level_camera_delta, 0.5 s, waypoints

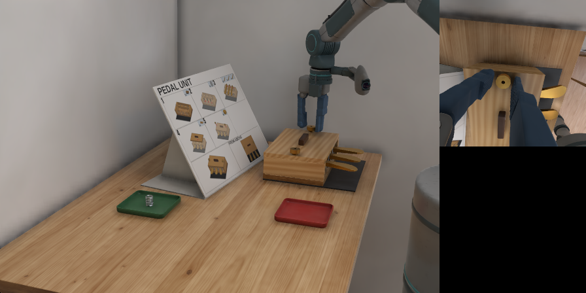R 296 462 1697, 0 100 0, 86 0 -51, 36. Base. Camera 561, 1 30 95, 100 -2 0

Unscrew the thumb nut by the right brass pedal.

R483500492500632501500 B500500500
